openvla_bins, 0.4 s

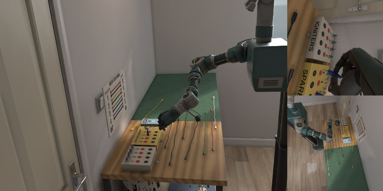R 101 178 1564, -42 57 71, -68 31 -66, 0, tips 18 35 106, 19 56 108, 6 44 65, -10 42 58, -22 41 53. Base. Camera 851, -8 -94 -34

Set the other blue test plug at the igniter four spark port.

81 139 108 162 98 163 0 128 129 128 128 127 127 128 128 128 128 128 128 128 129 127 128 128 128
